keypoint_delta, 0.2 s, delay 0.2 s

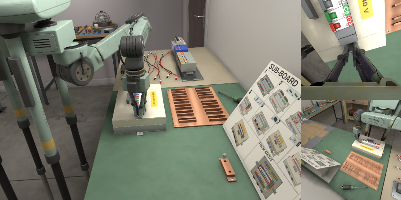R -71 447 761, 0 100 0, 96 0 -29, 10. Base. Camera 527, -3 47 88, 100 6 0

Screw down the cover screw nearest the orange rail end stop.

R501500499513500502489500498 B500500500
